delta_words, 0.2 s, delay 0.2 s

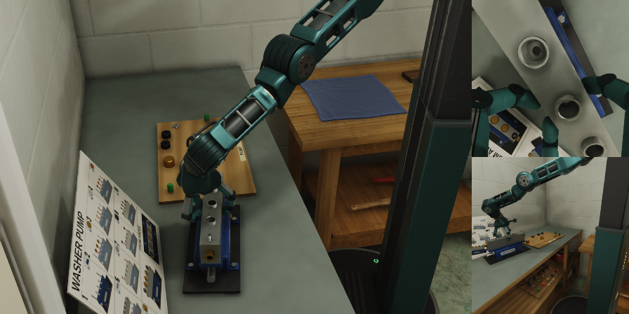R -88 819 943, 6 100 8, 49 4 -87, 39, tips 0 -19 137, 40 23 147, -16 9 133. Base. Camera 934, -1 57 82, 100 2 0

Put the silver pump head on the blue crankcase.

R right 2 up 2 away 1 tipaway 0 open 10t500474514i496498504m484510516 B500500500
